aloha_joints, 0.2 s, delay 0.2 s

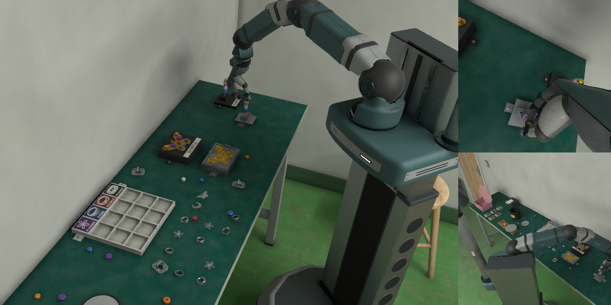R joints 84 72 59 49 -14, 124 -585 87, -20 57 -80, 26 -75 -60, 7, tips 13 16 125, 20 36 110, 5 39 104. Torso joints 777. Base. Camera 965 846 1083, -39 -70 -60, -89 45 6
[1.474, 1.260, 1.032, 0.853, -0.238, 0.08, 0.013, 0.016, 0.125, 0.020, 0.036, 0.110, 0.005, 0.039, 0.104, 0.777, 0.000, 0.000, 0.000]

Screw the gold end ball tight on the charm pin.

[1.495, 1.253, 1.048, 0.845, 0.009, 0.04, 0.013, 0.018, 0.125, 0.020, 0.036, 0.110, 0.005, 0.040, 0.104, 0.777, 0.000, 0.000, 0.000]
